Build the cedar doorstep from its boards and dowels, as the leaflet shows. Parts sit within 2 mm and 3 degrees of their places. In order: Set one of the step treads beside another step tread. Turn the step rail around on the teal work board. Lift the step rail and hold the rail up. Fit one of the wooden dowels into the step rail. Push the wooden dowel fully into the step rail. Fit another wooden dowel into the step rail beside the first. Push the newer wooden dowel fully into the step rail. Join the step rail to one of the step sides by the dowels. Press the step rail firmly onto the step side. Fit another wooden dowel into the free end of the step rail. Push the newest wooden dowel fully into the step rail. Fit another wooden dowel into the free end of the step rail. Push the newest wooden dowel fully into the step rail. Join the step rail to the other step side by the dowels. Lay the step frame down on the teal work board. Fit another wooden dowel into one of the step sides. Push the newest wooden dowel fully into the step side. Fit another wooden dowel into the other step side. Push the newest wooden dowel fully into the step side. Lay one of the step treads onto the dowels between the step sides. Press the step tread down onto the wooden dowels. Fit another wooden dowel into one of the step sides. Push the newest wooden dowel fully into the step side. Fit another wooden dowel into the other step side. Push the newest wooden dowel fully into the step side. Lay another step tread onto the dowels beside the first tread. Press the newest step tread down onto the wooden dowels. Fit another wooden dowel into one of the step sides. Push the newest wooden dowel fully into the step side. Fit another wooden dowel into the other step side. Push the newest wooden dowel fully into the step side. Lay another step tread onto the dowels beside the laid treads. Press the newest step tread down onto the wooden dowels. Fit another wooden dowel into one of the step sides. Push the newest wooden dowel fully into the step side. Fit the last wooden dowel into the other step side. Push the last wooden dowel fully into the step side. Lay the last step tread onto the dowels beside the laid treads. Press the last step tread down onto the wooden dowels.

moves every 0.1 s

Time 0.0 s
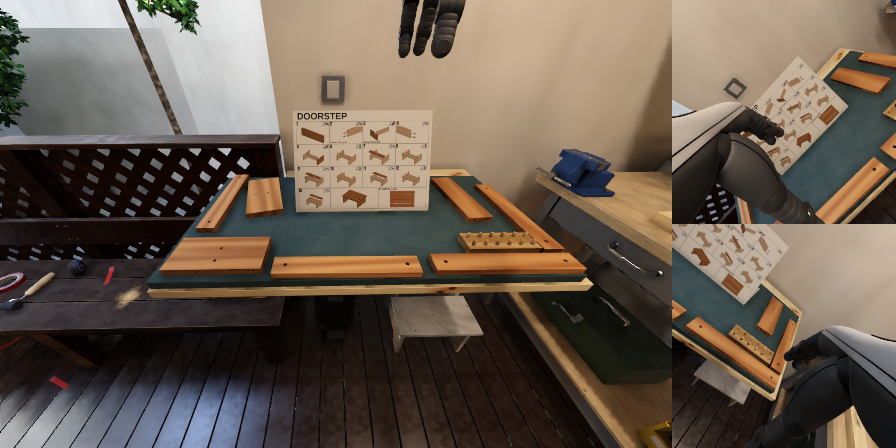C538 R608525286500600500509500600096t515488623i521606624m504606625e621504196 L522498319500600500491500400096t515512623i521394624m504394625e458483275 E505538

hold
E496509
E489530
E481551
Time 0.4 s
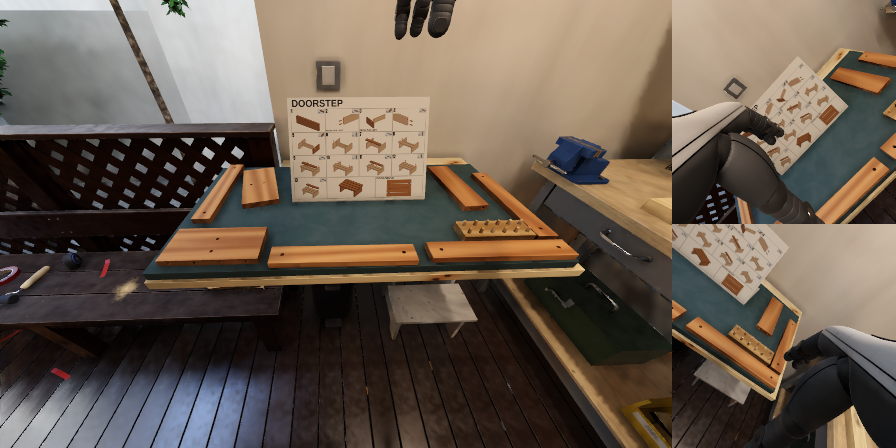C542 R607524289500600500507500600096t515488623i521606624m504606625e622503200 L520496321500600500493500400096t515512623i521394624m504394625e457482275 E504542

E479556
E484540
hold
hold
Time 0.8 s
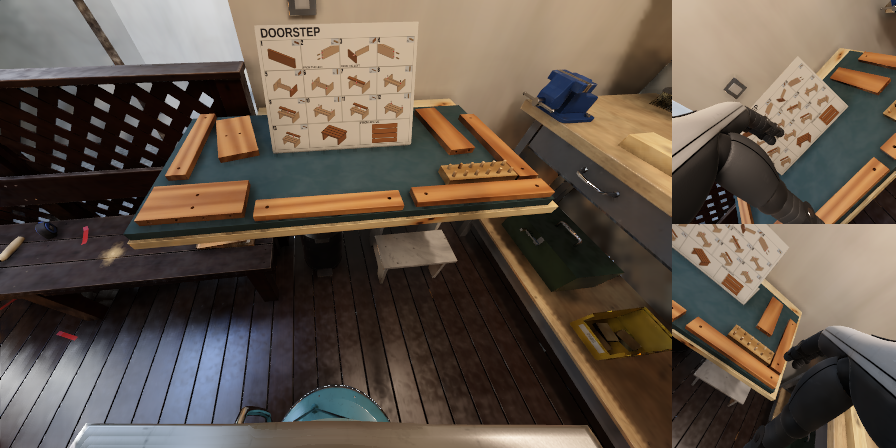C551 R602520298500600500500500600096t515488623i521606624m504606625e624499210 L514493324500600500500500400096t515512623i521394624m504394625e454478274 E500551

hold
hold
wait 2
L496508503500499500500t500498501i500502501m500503500
L492518507t500492501i500508501m500508500
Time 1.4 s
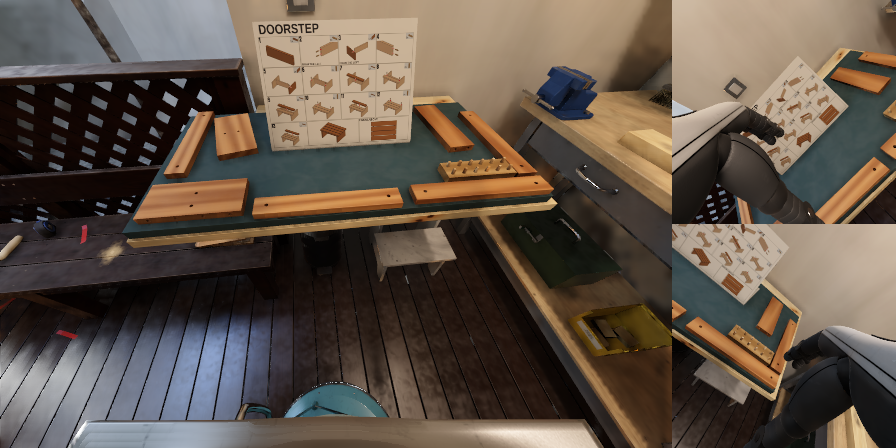C551 R602520299500600500500500600096t515488623i521606624m504606625e624499211 L513494324500600500501500400096t515512623i521395624m504394625e452478275 E500552

L487529513500498500500t500489501i500511501m500512500
L483538517500497500500t500488500i500513500m500512500
L480546519500496500500t500489500i500510500m500511500e471513516
L478550520500496500500t500489501m500504500e471515516
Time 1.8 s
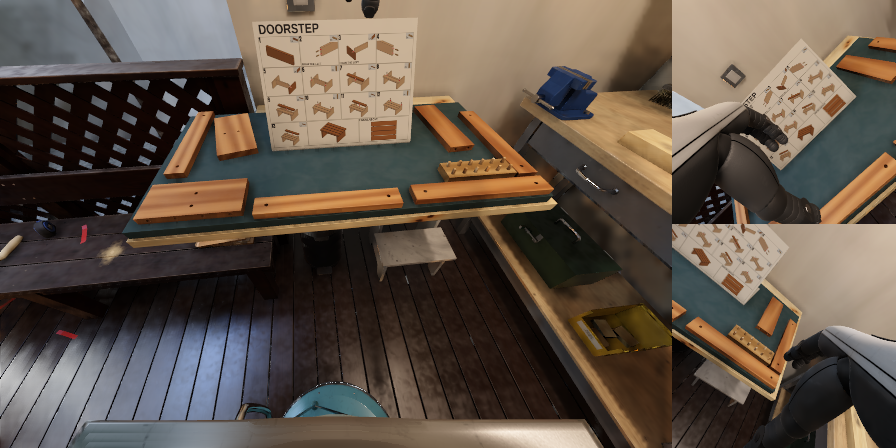C552 R602520299500600500500500600096t515488623i521606624m504606625e624499211 L506509331500600500505500400074t515498624i521410625m504408625e442483281 E500552

L479553519500496500500t500497500i500501500m500501500e474518516
L482555517500497500500t500494500i500503500m500502500e478519515
L487557513500498500500t501482499i500512500m500507500e482520514
L491558509t500497500i500502500m500502500e488520514
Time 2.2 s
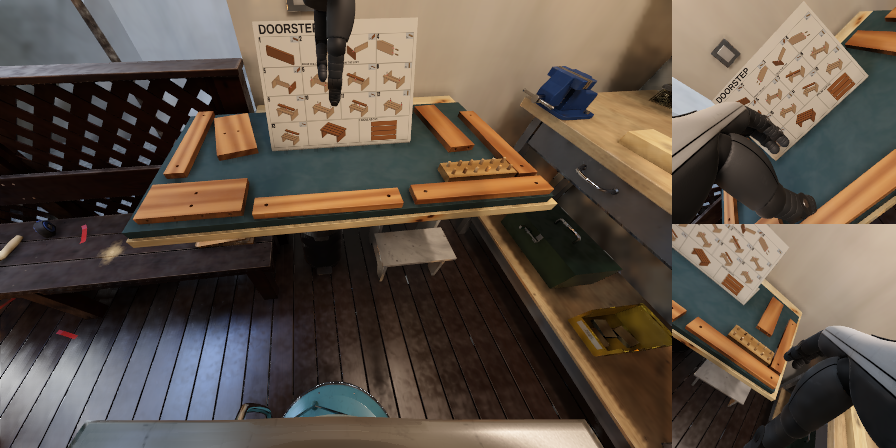C552 R602520299500600500500500600096t515488623i521606624m504606625e624499211 L499530338500600500509500400065t515491625i521413625m504411625e432491288 E500552

L494559505500499500500t500506500i500498500
L497560502t499511500i500494500m500498500
L498560501
L498559502e499524513
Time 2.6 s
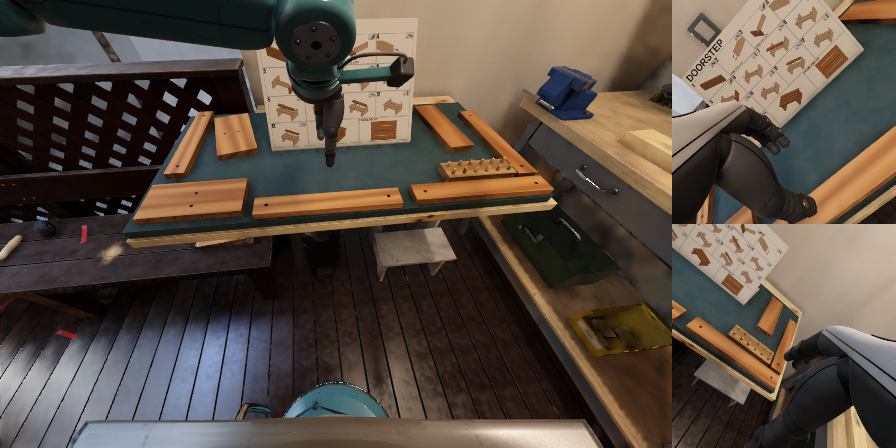C552 R602520299500600500500500600096t515488623i521606624m504606625e624499211 L497559340500600500510500401065t515493625i521413626m504412625e429501294 E500552

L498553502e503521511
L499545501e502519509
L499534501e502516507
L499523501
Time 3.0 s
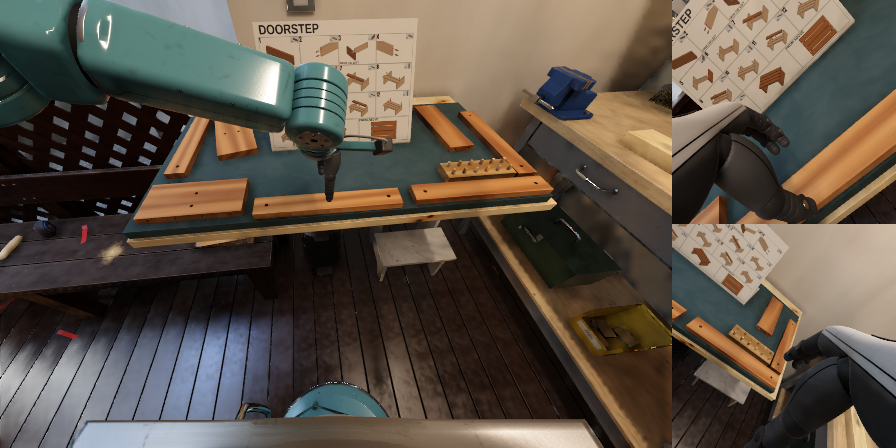C552 R602520299500600500500500600096t515488623i521606624m504606625e624499211 L496579340500600500510500401066t515493625i521413626m504412625e430509298 E500552

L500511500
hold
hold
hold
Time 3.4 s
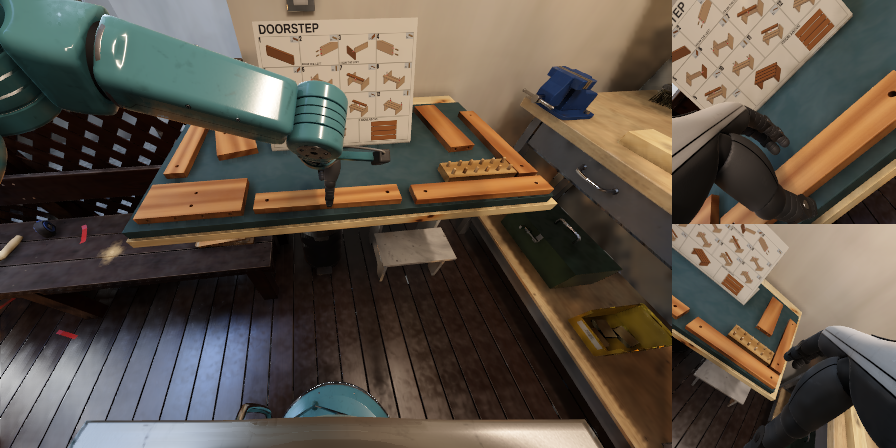C552 R602520299500600500500500600096t515488623i521606624m504606625e624499211 L496581340500600500510500401066t515493625i521413626m504412625e430511299 E500552

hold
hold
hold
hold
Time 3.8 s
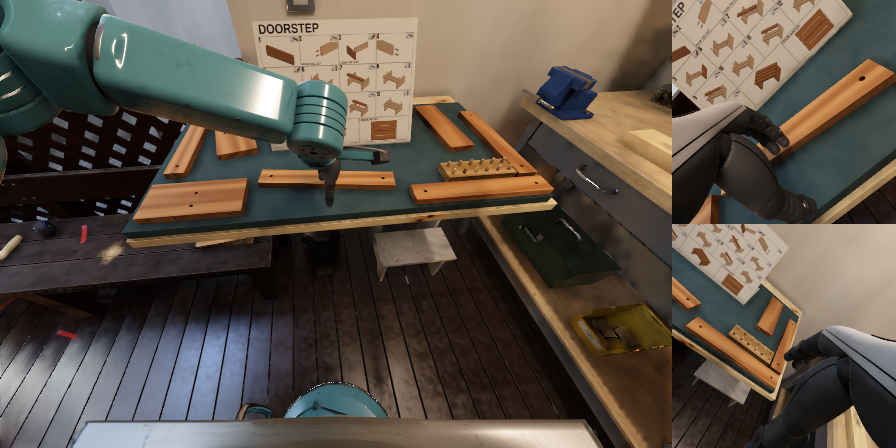C552 R602520299500600500500500600096t515488623i521606624m504606625e624499211 L496581340500600500510500401066t515493625i521413626m504412625e430511299 E500552

hold
L499500508
L499500517500501500500
L498501524500502500500
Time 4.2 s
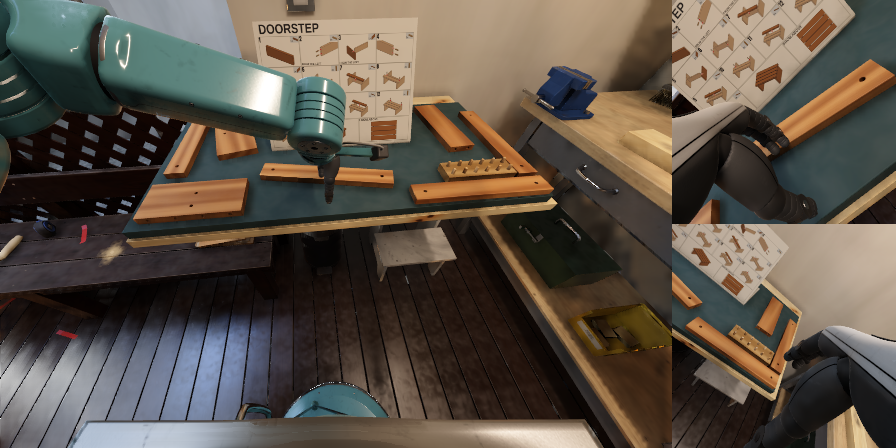C552 R602520299500600500500500600096t515488623i521606624m504606625e624499211 L496581343500600500510500400066t515493625i521413626m504412625e431512299 E500552

L498501527500502500500
L498500524
L499500517500501500500e504502501
L499500509
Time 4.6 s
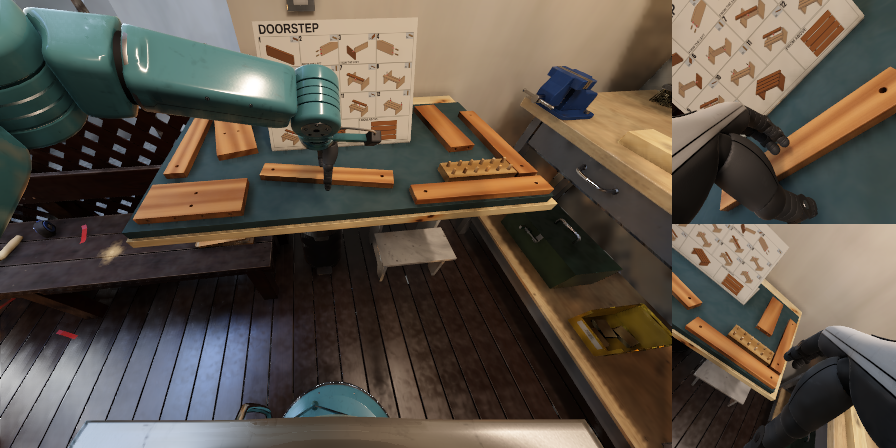C552 R602520299500600500500500600096t515488623i521606624m504606625e624499211 L495582353500600500507500400066t515493625i521413626m504412625e432515300 E500552

hold
hold
hold
L500499512500505500500
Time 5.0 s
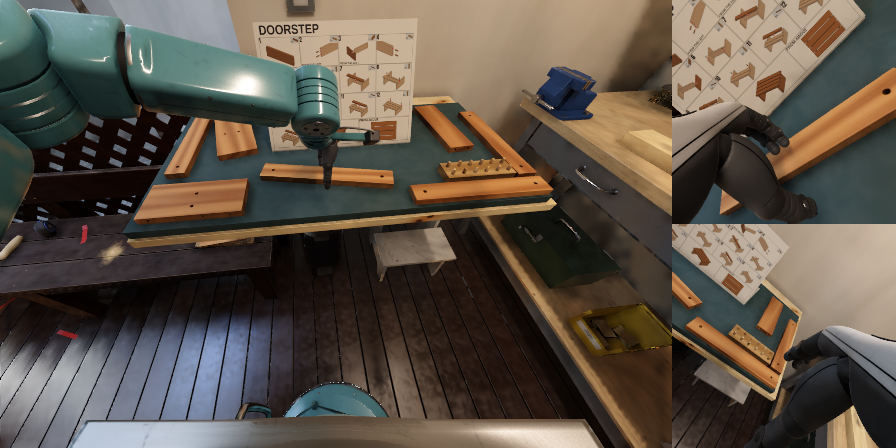C552 R602521299500600500500500600096t515488623i521606624m504606625e624499211 L495582354500600500507500400066t515493625i521413626m504412625e432515300 E500552

L499499523500510500500
L498500525500511499500
L498500522501510499500
L499500513501506500500
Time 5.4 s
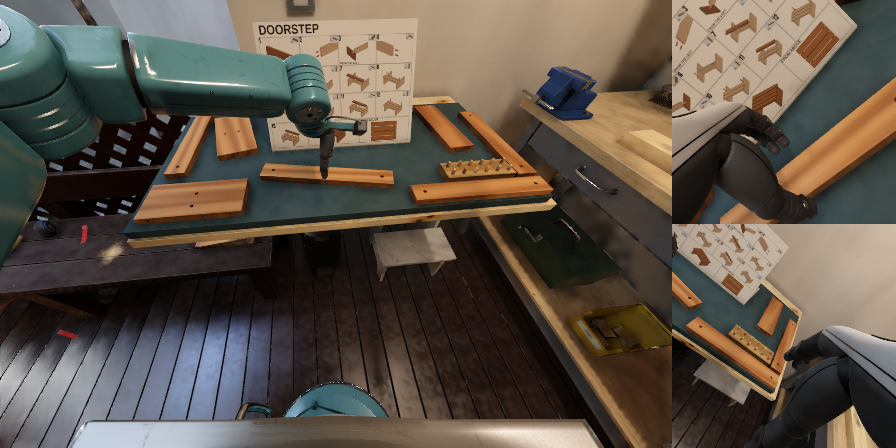C552 R602521299500600500500500600096t515488623i521606624m504606625e624499211 L495582364500600500492500400066t515493625i521413626m504412625e431519301 E500552

hold
hold
hold
hold
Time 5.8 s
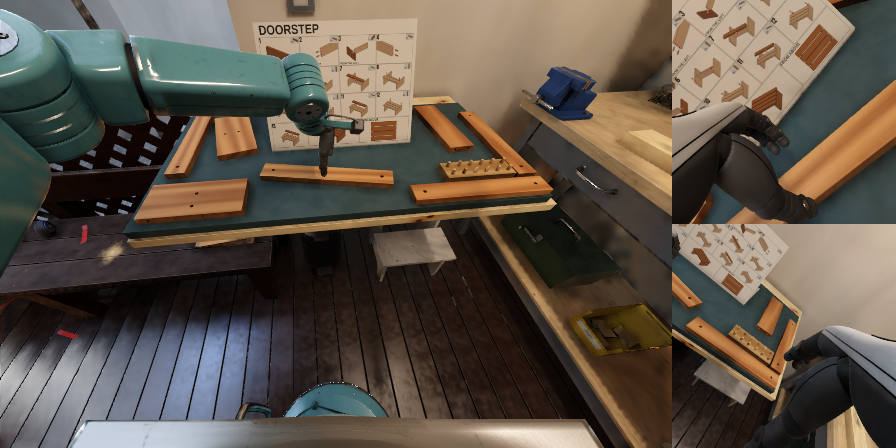C552 R602521299500600500500500600096t515488623i521606624m504606625e624499211 L495582365500600500491500400066t515493625i521413626m504412625e431519301 E500552

L500509501500501500500
L500517501
L500520500499500500500e502508502
L500518500e503507502
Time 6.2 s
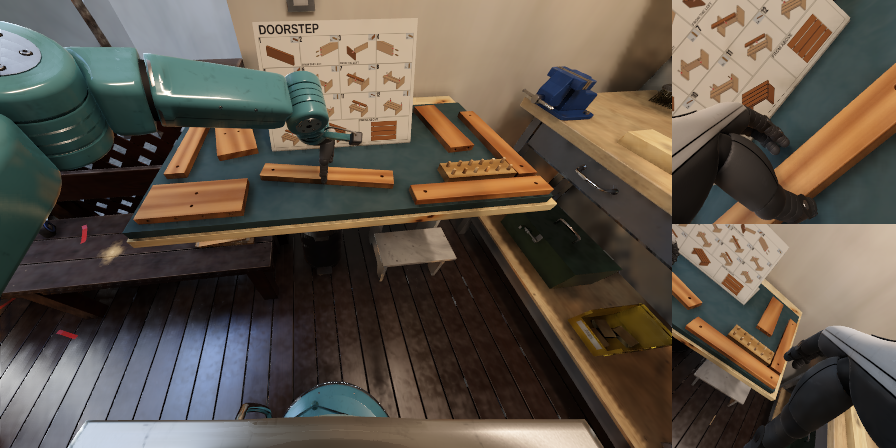C552 R602520299500600500500500600096t515488623i521606624m504606625e624499211 L495588365500600500490500401066t515493625i521413626m504412625e432522302 E500552

L501515500e503507502
L500513500e501506501
L500508500
L500503500
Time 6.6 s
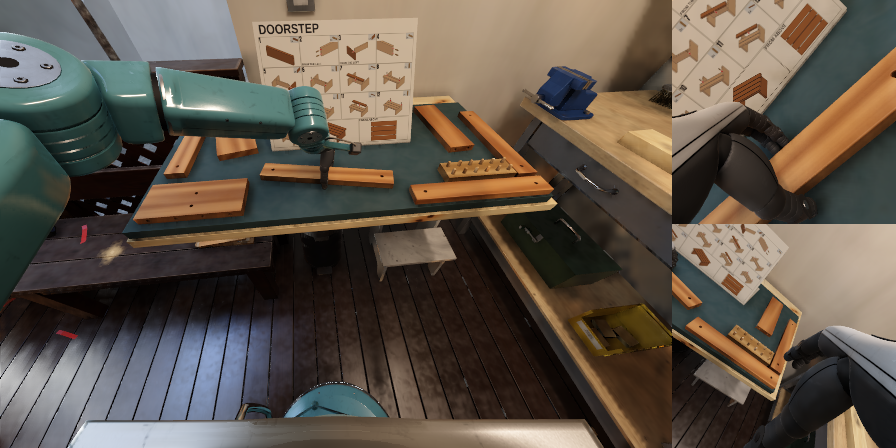C552 R602520299500600500500500600096t515488623i521606624m504606625e624499211 L495592365500600500490500400066t515493625i521413626m504413625e432524302 E500552

hold
hold
Lt500494500i500505500m500506500
Lt500489500i500510500m500511500
Lt500488500i500511500m500512500
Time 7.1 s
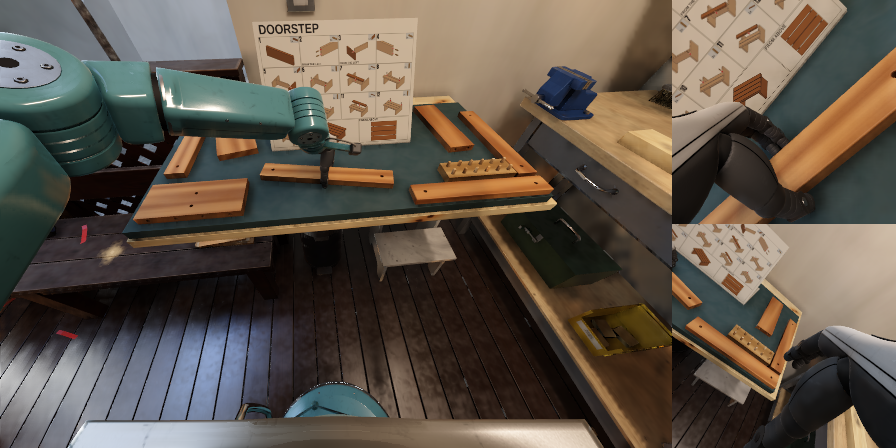C552 R602520299500600500500500600096t515488623i521606624m504606625e624499211 L495592365500600500490500400054t515488625i521418626m504420625e432524303 E500552

Lt500489500i500511500m500512500
Lt500502500i500512500m500502500
Lt501491499i500505499m500503499
Lt501479496i500510497m500505498
Lt502468493i499515496m500508498
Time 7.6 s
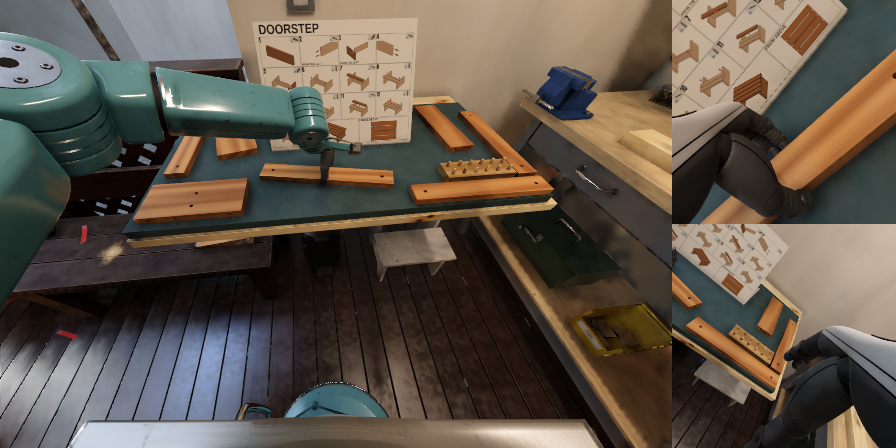C552 R602520299500600500500500600096t515488623i521606624m504606625e624499211 L495592365500600500490500400048t515487625i521424626m504423625e432524302 E500552

Lt502470493
Lt502470492i499519496m500512497
hold
Lt502470493
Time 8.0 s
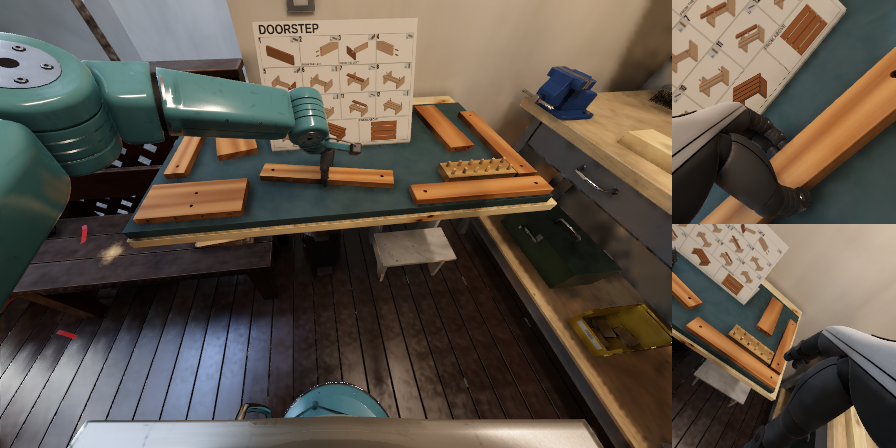C552 R602520299500600500500500600096t515488623i521606624m504606625e624499211 L495592365500600500490500401046t515484624i521423625m504423625e432524303 E500552

hold
L500495500
L500485500
L500472501
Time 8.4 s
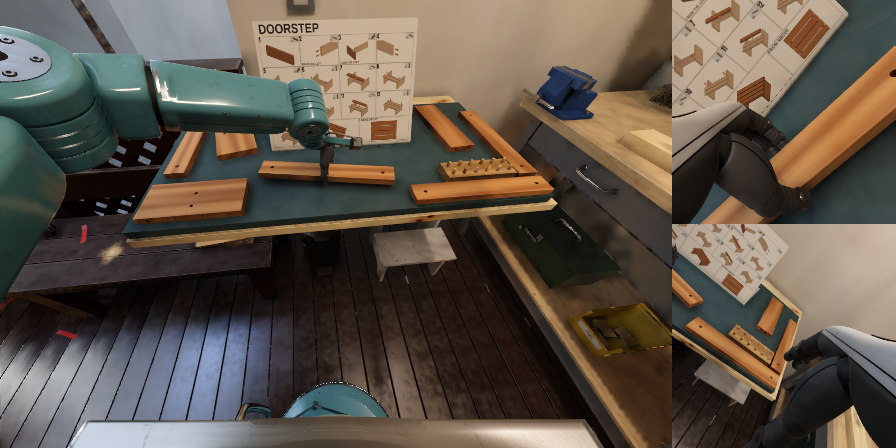C552 R602520299500600500500500600096t515488623i521606624m504606625e624499211 L495588365500600500490500401046t515484624i521424625m504423625e432523302 E500552

L500463500
L500463500e499480495
L499471500
L500482500
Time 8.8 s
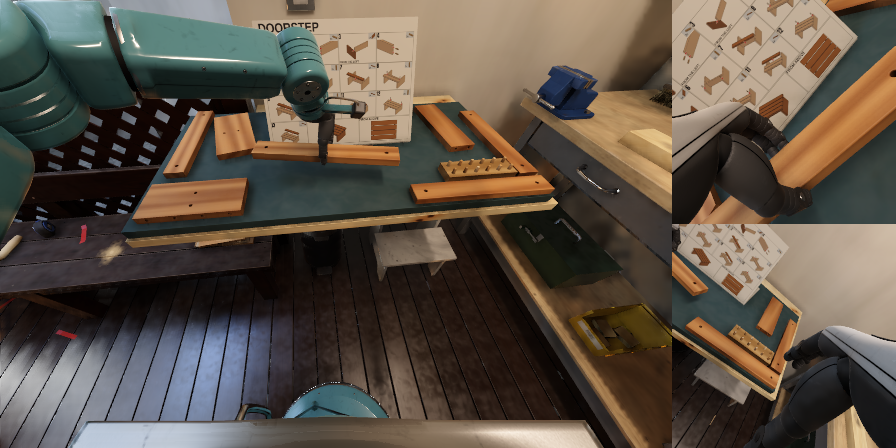C552 R602520298500600500500500600096t515488623i521606624m504606625e624499211 L495574365500600500490500401046t515484624i521424625m504423625e431515300 E500552

L500491500
hold
hold
hold
R500498499e503500501 L500497500e498504501
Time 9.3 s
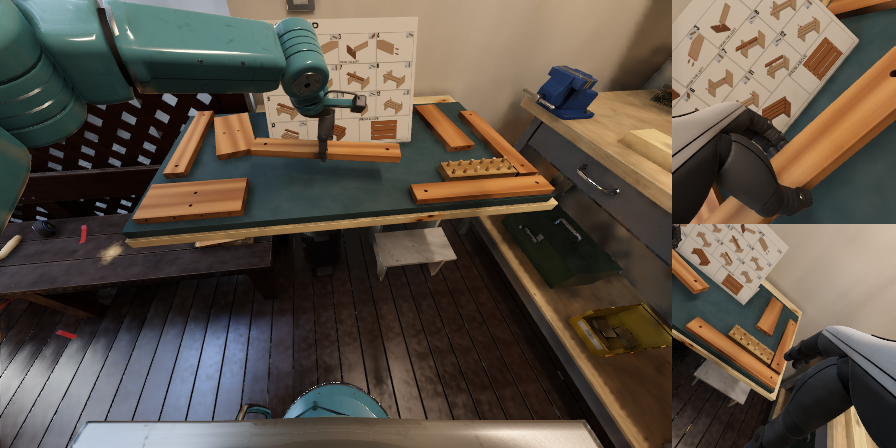C552 R602520298500600500500500600096t515488623i521606624m504606625e624499211 L495573365500600500490500400046t515484624i521424625m504423625e431514300 E500552

R500492498e507499503 L500491499e496510502
R500484498e508493505 L500482499501500500500e496511501
R500477499501500500500e506487505 L500476499e498508499
R500473499e504482505 L500473500e501504498
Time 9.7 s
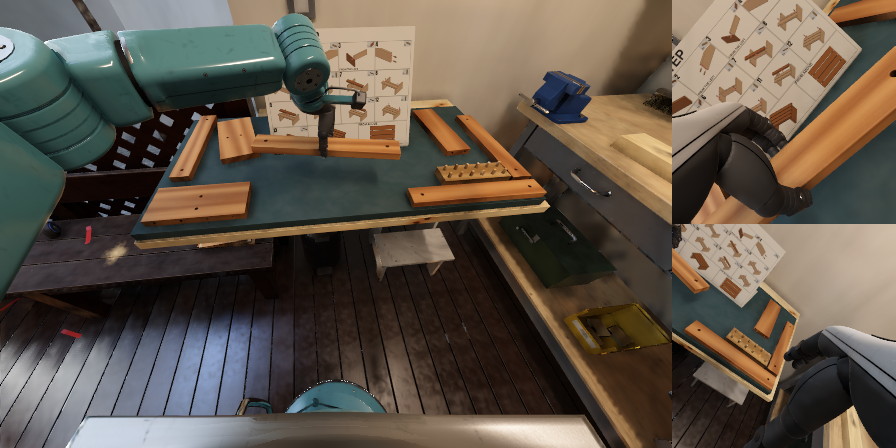C552 R602520300500600500500500600096t515488623i521606624m504606625e626501214 L495572367500600501490501401046t515484624i521424625m504423625e430523302 E500552

R500475500e503480504 L500476500e504500497
R500478501e502479502 L500478500e505497496
R500480500e502479501 L501479500e505496496
R500480500e502480501 L500480500e506495495
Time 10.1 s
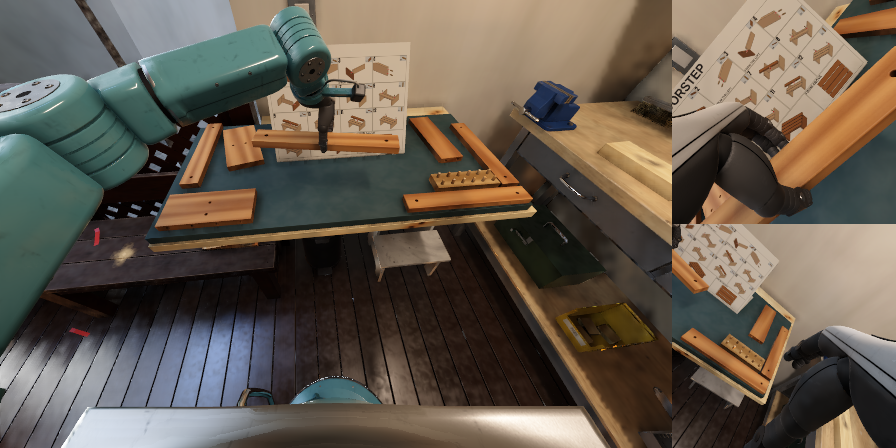C552 R602518304500600501500499600096t515488623i521606624m504606625e627501219 L495571370500600500490500401046t515484624i521424625m504423625e432531304 E500552

R500480501e501479502 L500480500e507496495
R500482502499500500500e502480502 L500483501e509499495
R500488502e503484502 L500489501e509502495
Re503494502 L500496501500500500500e507508497
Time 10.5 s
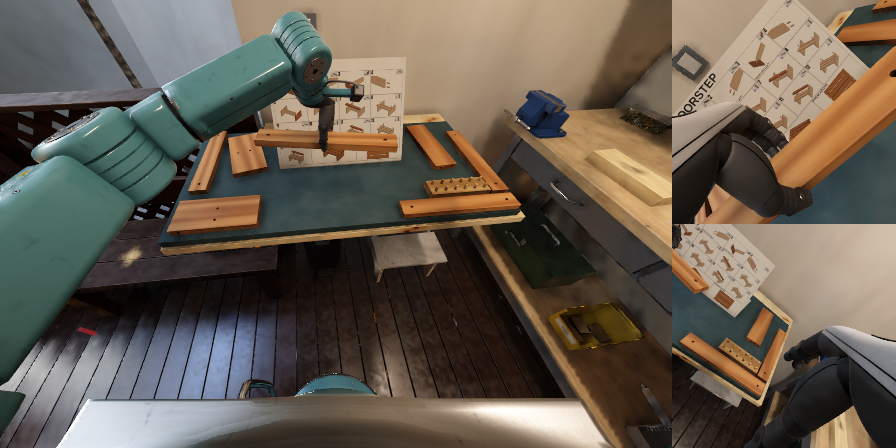C552 R602520308500600500500500600096t515488623i521606624m504606625e628504224 L495574375500600500490500401046t515484624i521424625m504423625e435541306 E500552

hold
L500501500
L500498500500500500500
hold
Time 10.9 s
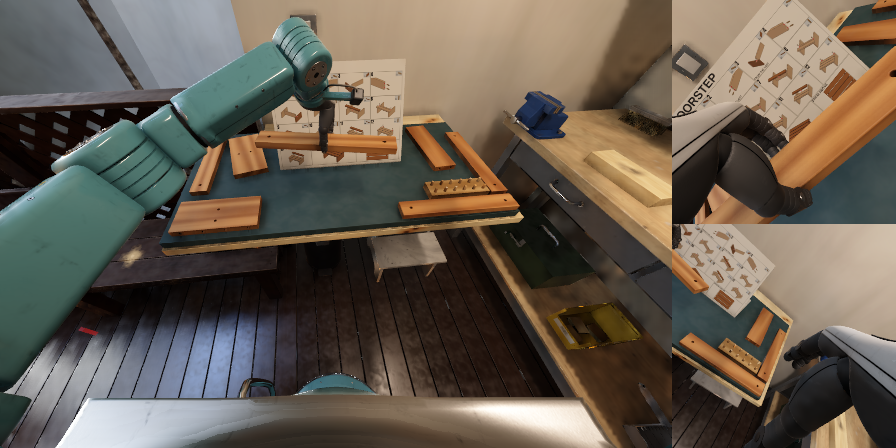C552 R602521308500600500500500600096t515488623i521606624m504606625e629504224 L495574375500600500490500401046t515484624i521424625m504423625e436544306 E500552

B500501499
B503507490
B509518475
B515530459
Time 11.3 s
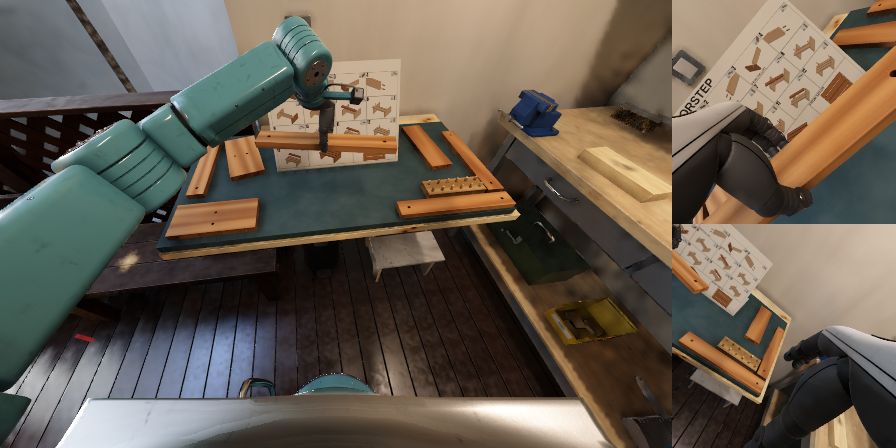C551 R602521308500600500500500600096t515488623i521606624m504606625e627504223 L494574375500600500490500401046t515484624i521424625m504423625e435543308 E500552

B520539447
B524545438
B526548433
R500500501 B525548433
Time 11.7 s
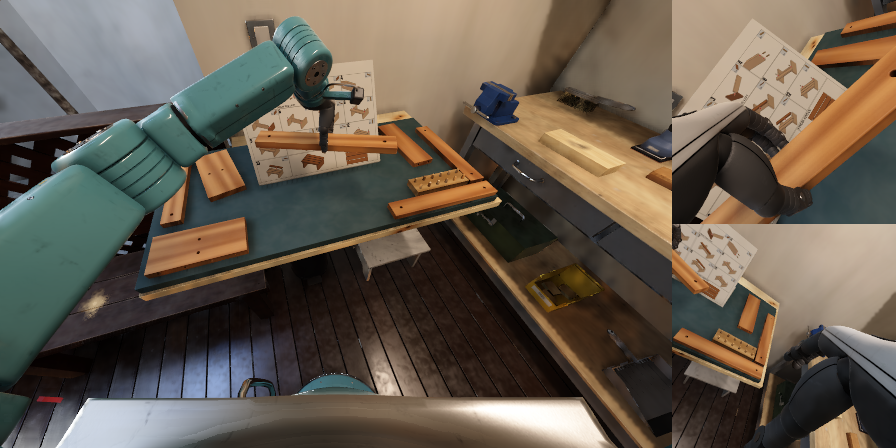C552 R602521308500600500500500600096t515488623i521606624m504606625e629504224 L495574375500600500490500401046t515484624i521424625m504423625e436543306 E500552

B523545437
B520539446
B515530459
B510519474
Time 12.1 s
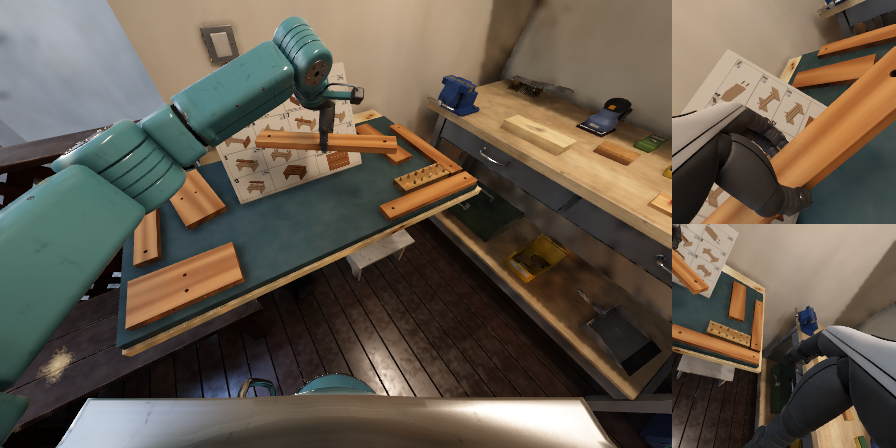C552 R602521308500600500500500600096t515488623i521606624m504606625e629504224 L495574375500600500490500401046t515484624i521424625m504423625e437543306 E500552

B504507489
hold
hold
Lt501470492
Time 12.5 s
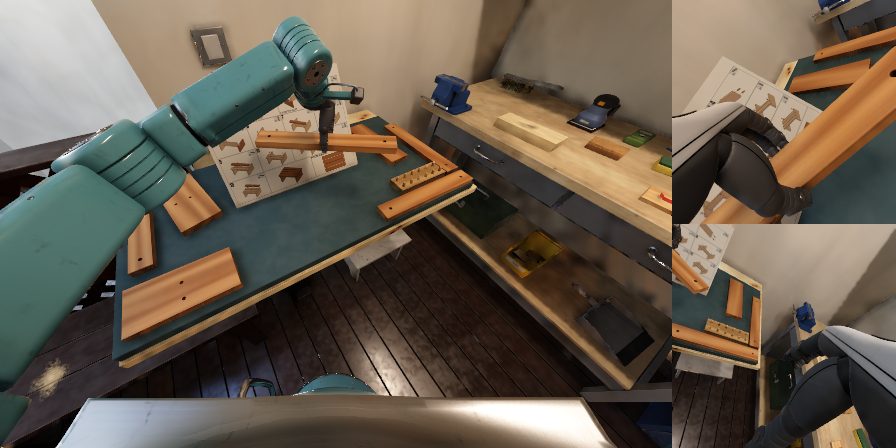C551 R602521308500600500500500600096t515488623i521606624m504606625e628504224 L495574375500600500490500401046t515484624i521424625m504423625e436543306 E500552

hold
hold
hold
hold
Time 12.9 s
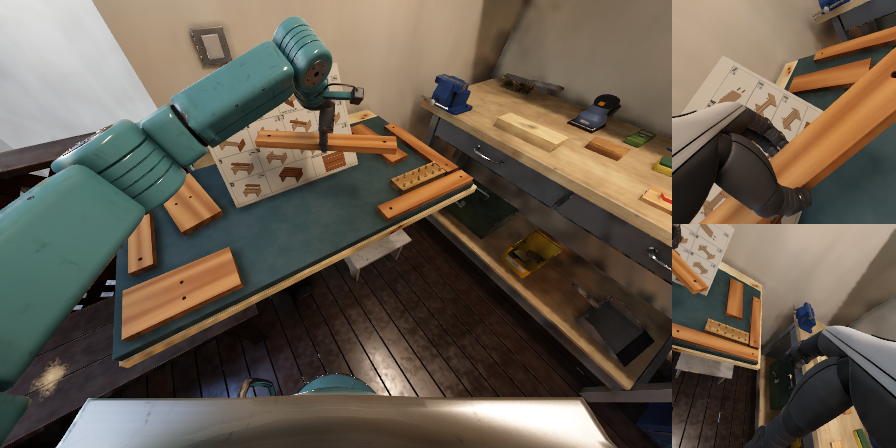C552 R602521308500600500500500600096t515488623i521606624m504606625e628504224 L495574375500600500490500401046t514484624i521424625m504423625e436543306 E500552

hold
L496501492500496500500
L492502482500492500500
L487505471500487500500
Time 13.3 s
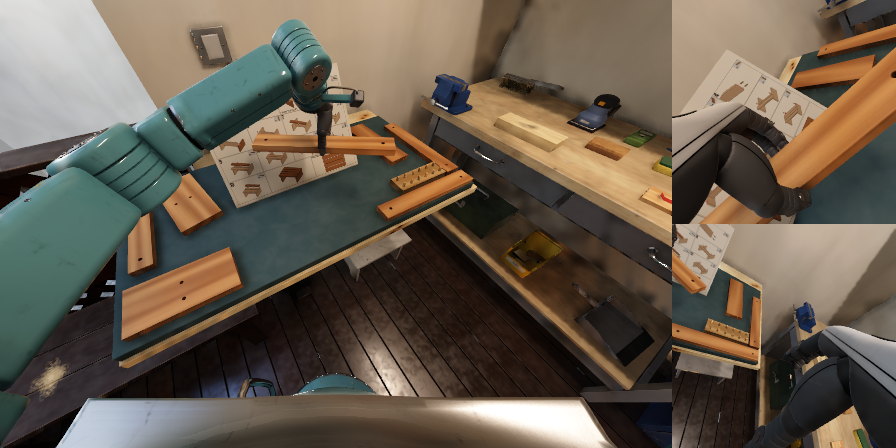C552 R602521308500600500500500600096t515488623i521606624m504606625e628504224 L493575371500600500496500400046t514484624i521424625m504423625e433545305 E500552

L483506462500483500500
L480507455500480500500
L478508451499478500500e481510495
L476508452499477500500e480499496
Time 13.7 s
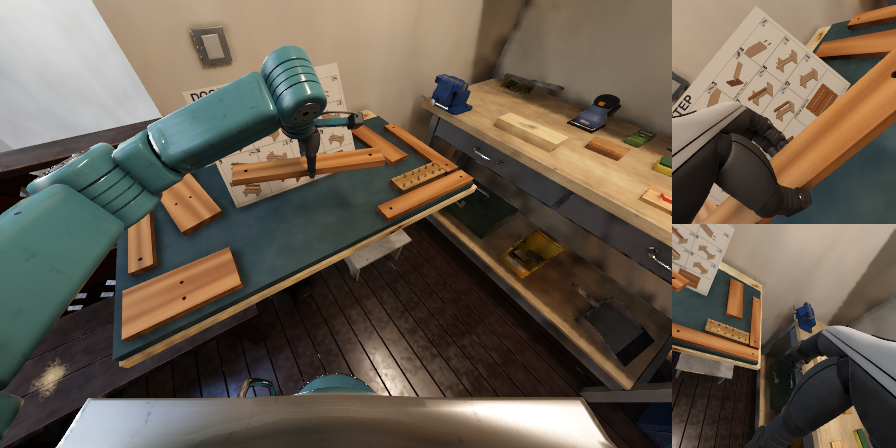C552 R602521308500600500500500600096t515488623i521606624m504606625e628504224 L485578353500600501524501403046t514484624i521424625m504423625e424550303 E500552

L473508457499477500500e479489496
L466508467499477501500e477483495
L460509477499476501500e474480494
L456509485499476500500e473478492
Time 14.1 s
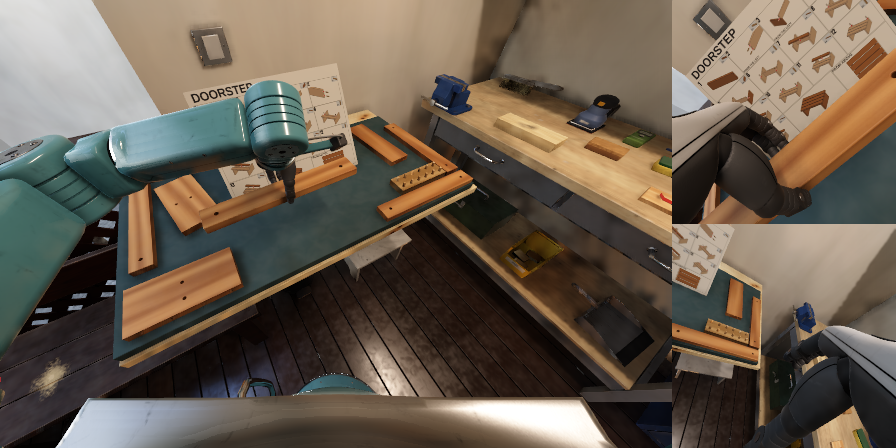C551 R602521308500600500500500600096t515488623i521606624m504606625e628504224 L471582338500600501555501416046t514484624i521424625m504423625e414544301 E500552

L454508489499477500500e471477489
L453507490499477500500e472477487
L453508489499477500500e475478486
L453508490499477500500e477478485
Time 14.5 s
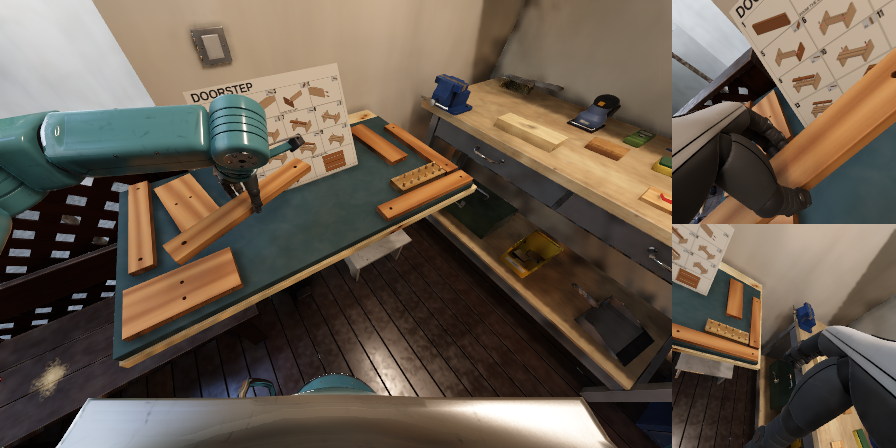C552 R602521308500600500500500600096t515488623i521606624m504606625e629504224 L453585334501600501577500437046t514484624i521424625m504423625e402535296 E500552

L453508490500477501500e478478484
L454508490500477501500e481478484
L454508490500477500500e482480483
L453508491500477500500e483484483
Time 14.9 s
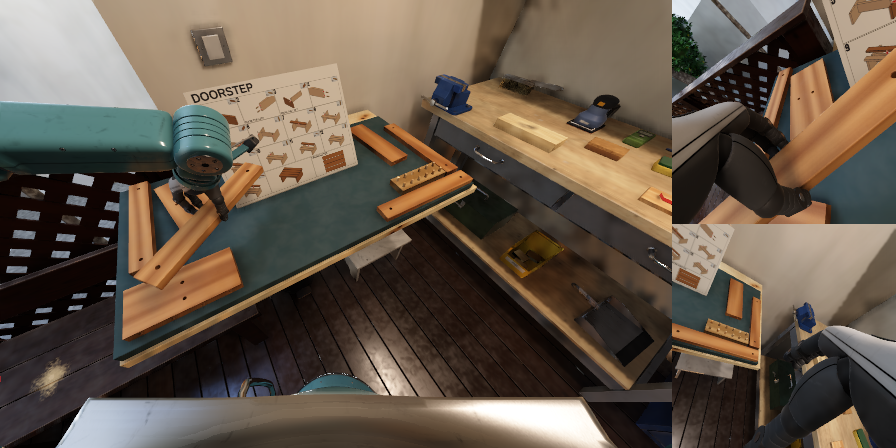C552 R602521308500600500500500600096t515488623i521606624m504606625e629504224 L431590329500600501596500471046t514484624i521424625m504423625e393526288 E500552

L452508494500477500500e481494482
L449507501500477500500e482503483
L445507509499478500500e485507486
L443507517499480501500e490508491
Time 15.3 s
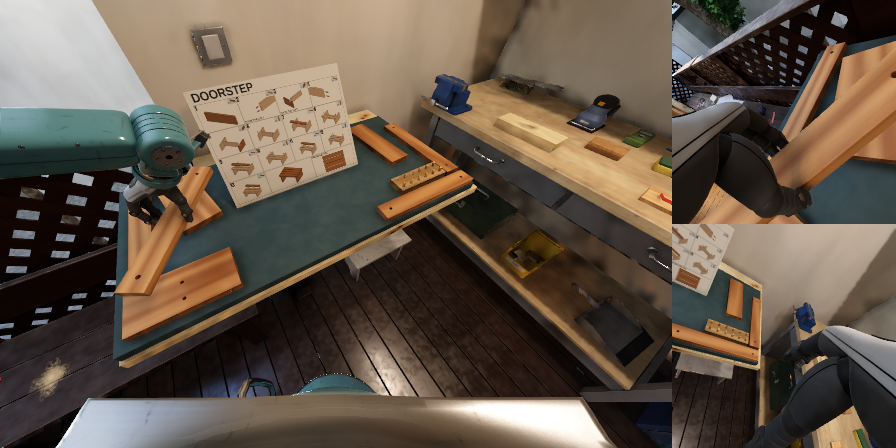C552 R602521308500600500500500600096t515488623i521606624m504606625e629504224 L409593330501600500600499505046t514484624i521424625m504423625e385526281 E500552

L444507522500482501500e496507497
L444507525500482501500e501507502
L444506525501482501500e506507508
L448507524501483500500e511510514
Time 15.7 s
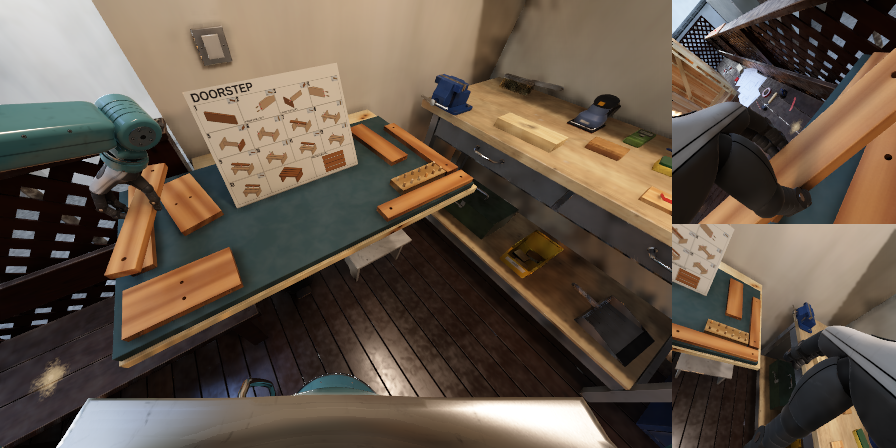C552 R602521308500600500500500600096t515488623i521606624m504606625e628504224 L384596339500600500595500532046t514484624i521424625m504423625e385529282 E500552

L453509522501485500500
L465516517500489501500
L477523512500493501500
L489524507501497501500
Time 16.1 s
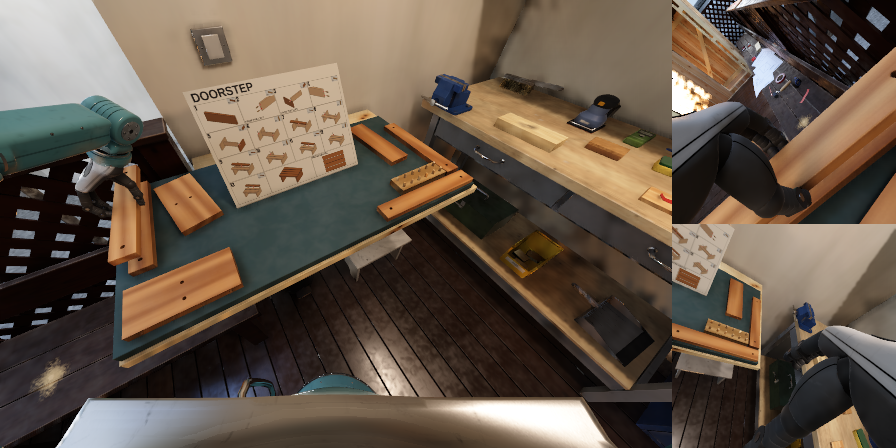C552 R602521308500600500500500600096t515488623i521606624m504606625e628504224 L368603346500600500587500549046t514484624i521424625m504423625e392536288 E500552

L496520503t503470493
L500511501
hold
hold
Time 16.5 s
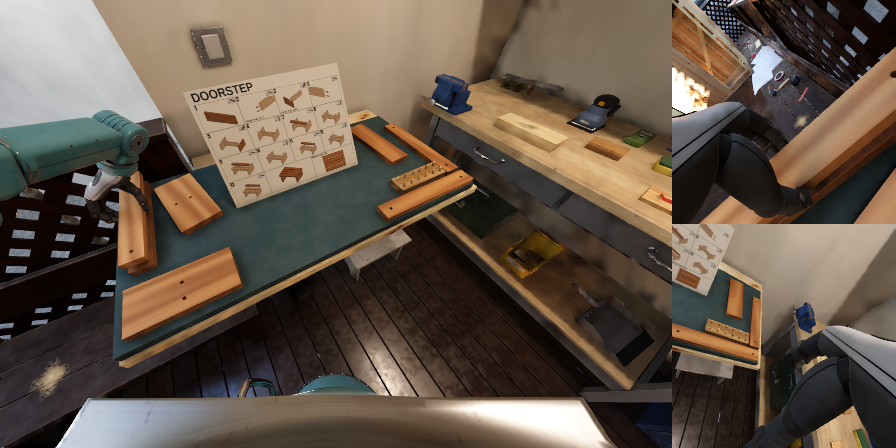C552 R602521308500600500500500600096t515488623i521606624m504606625e628504224 L367609347500600501587500549046t515484624i521424625m504423625e393539290 E500552

L501500500
hold
hold
L500501499499500499500
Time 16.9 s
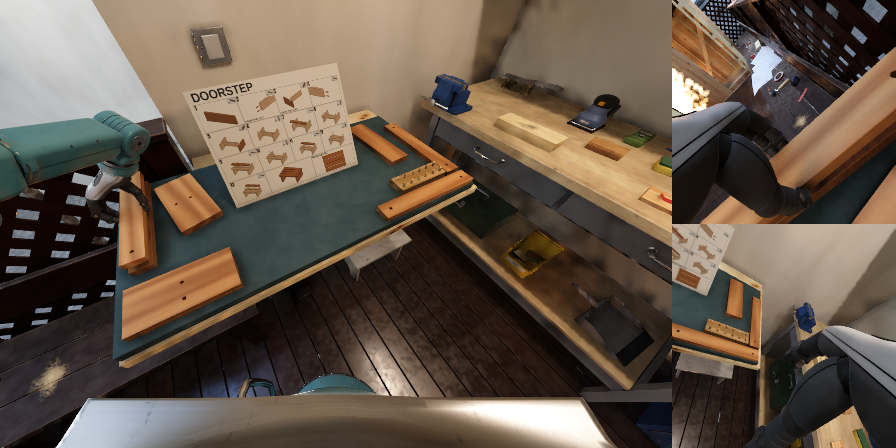C552 R602521308500600500500500600096t515488623i521606624m504606625e628504224 L367609347500600501587500549046t515484624i521424625m504423625e393539290 E500552

L500503499
L500503499
Lt502477496i500514498m501509498
Lt500492499i500505499m500503499
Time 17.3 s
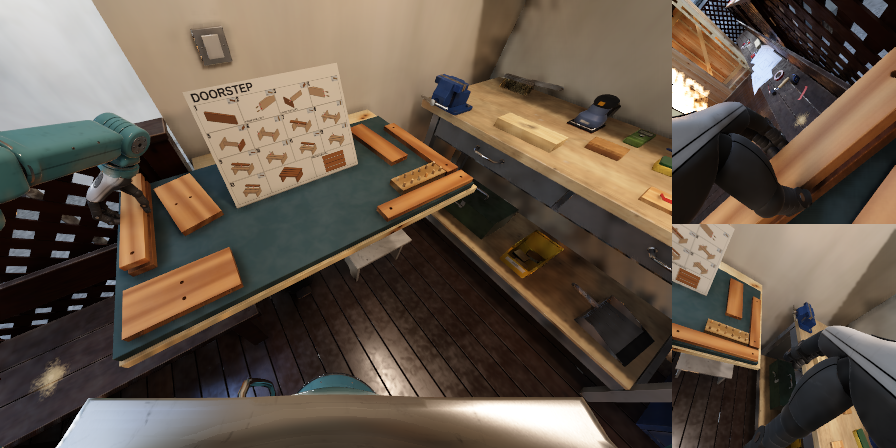C552 R602521308500600500500500600096t515488623i521606624m504606625e628504224 L367610347501600500587500549047t515485624i521424625m504423625e393540290 E500552

Lt500501500i500499500m500499500
Lt500501500
Lt500501500i500498500m500498500
Lt500501500i500498500m500498500
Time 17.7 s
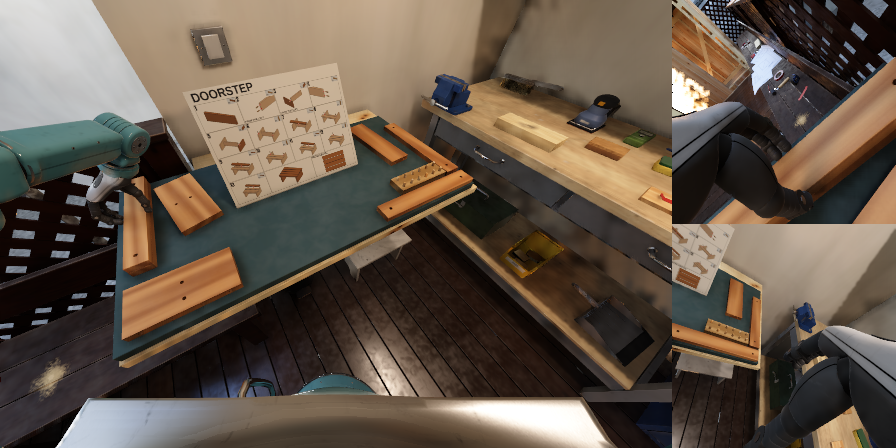C552 R602521308500600500500500600096t515488623i521606624m504606625e628504224 L367610347501600500587500549050t515487624i521422625m504422625e393540290 E500552

Lt500505500i500494500m500494500
Lt500507500i500492500m500492500
Li500494500m500494500
Lt501503500
